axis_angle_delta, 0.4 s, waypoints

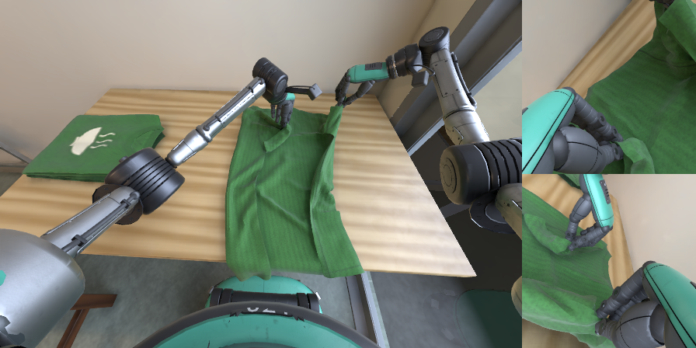R 676 -230 914, 12 21 -97, 26 94 24, 0, tips 15 38 125, 22 51 126, 4 49 126, -12 47 122, -28 49 110. L 640 -49 859, -1 -3 -100, -94 35 0, 0, tips 16 -39 125, 22 -52 126, 6 -46 124, -12 -47 122, -28 -49 109. Base. Head 3 46. Camera 150 4 1248, 57 4 -82, 5 -100 -1

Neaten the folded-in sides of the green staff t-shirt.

right position: 0.0 0.0 0.0; thumb: 0.6 4.5 -2.6; index: -0.4 -2.7 -1.4; middle: 0.1 -1.3 -0.8; ring: 0.0 0.0 0.0; little: 0.0 0.0 0.0
left position: 0.5 -2.0 -0.7; rotation: -0.55 -0.72 -0.42 0.1; thumb: 0.5 -4.5 -2.7; index: -0.4 2.7 -1.4; middle: -0.1 1.0 -0.6; ring: 0.0 0.0 0.0; little: 0.0 0.0 0.0
base: 0.0 0.0 0.0
